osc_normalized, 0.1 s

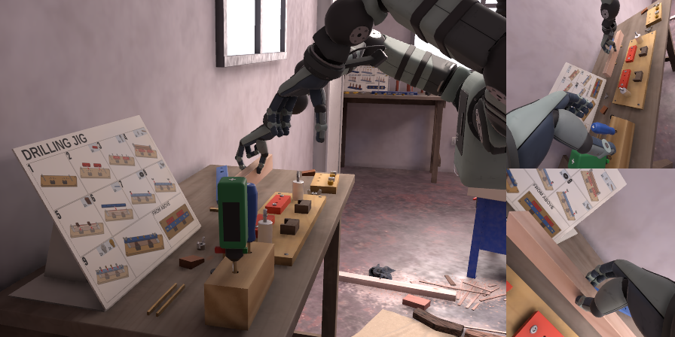R 602 -50 124, 2 0 -100, 100 0 2, 20, tips 13 23 104, 20 56 105, 5 56 105, -9 36 46. L 411 322 285, 0 0 -100, -86 51 0, 66, tips 13 0 105, 17 -79 105, 3 -79 105, -11 -79 102. Base. Camera 251 1181 432, 26 -94 -23, -96 -27 0

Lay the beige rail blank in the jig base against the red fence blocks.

[-0.091, 0.090, -0.011, 0.000, 0.000, 0.000, 0.87, 0.000, 0.000, 0.000, 0.000, 0.000, 0.000, 0.000, 0.000, 0.000, 0.000, 0.000, 0.000, 0.000, 0.000, 0.000, 0.000, 0.000, 0.000, -0.65, 0.000, 0.000, 0.000, 0.000, 0.000, 0.000, 0.000, 0.000, 0.000, 0.000, 0.000, 0.000, 0.000, 0.000, 0.000]
